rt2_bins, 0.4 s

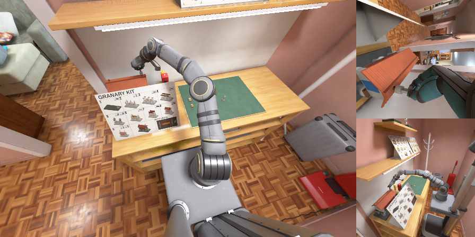R 676 201 274, 58 2 -81, -1 100 2, 3, tips 13 30 104, 17 46 106, 3 47 105. Base. Head -15 58. Camera 7 141 715, 51 -14 -85, -26 -97 0

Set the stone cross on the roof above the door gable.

0 128 128 122 128 128 128 255 128 128 128 128 128 128 128 128 128 128 128 128 128 128
